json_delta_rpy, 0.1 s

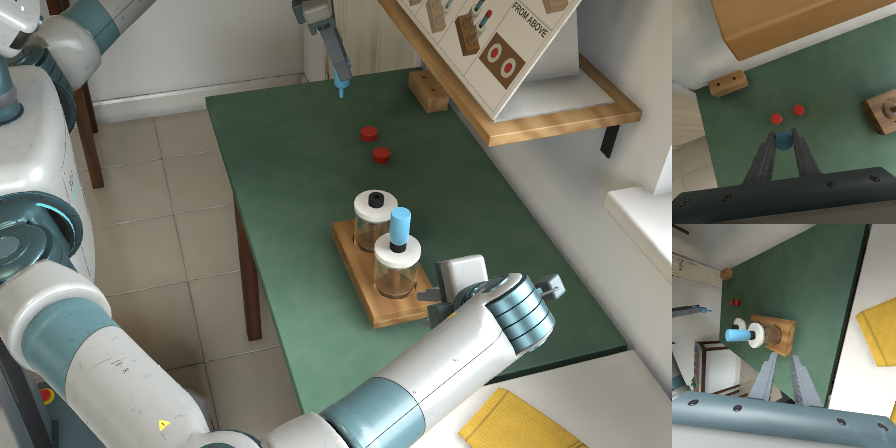R 580 -344 944, 0 71 -71, 1 -71 -71, 26. L 630 252 978, 34 -7 -94, -22 -98 0, 29. Base. Camera 251 -992 1720, 21 72 -66, 96 -27 1

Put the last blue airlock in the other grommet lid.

{"left": {"position": {"x": -5.7, "y": -22.0, "z": 3.1}, "rotation": {"roll": 0.0, "pitch": -0.2, "yaw": -0.6}, "grip": 0.00}}
